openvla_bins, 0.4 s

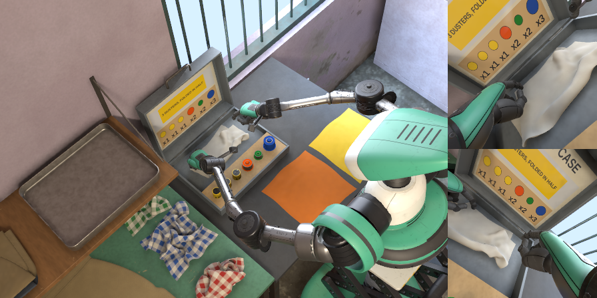R 96 -97 2062, 4 49 87, -76 -56 35, 0, tips 32 78 94, 28 110 122, 6 40 64, -10 38 59, -22 37 54. L -79 71 2058, 3 48 88, 60 69 -40, 0, tips 33 -78 94, 31 -111 120, 6 -40 64, -10 -37 58, -22 -37 54. Base. Camera 1751, -10 -55 -83

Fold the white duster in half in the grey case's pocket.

128 128 128 128 128 128 0 128 128 128 128 128 128 128 128 128 128 128 128 128 128 128 125 133 126 128 128 128 0 128 128 128 127 129 129 128 128 128 128 128 128 128 128 128 128 128 128
